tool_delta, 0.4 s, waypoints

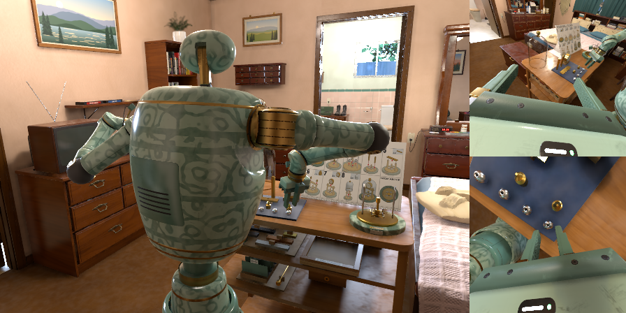R 210 473 1181, -12 96 25, 91 0 42, 30. L -338 205 1385, 92 26 29, 27 11 -96, 110. Base. Camera 537, -1 23 97, 100 2 0

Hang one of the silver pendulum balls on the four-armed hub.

R501501540500500500500 L500500500 B500500500
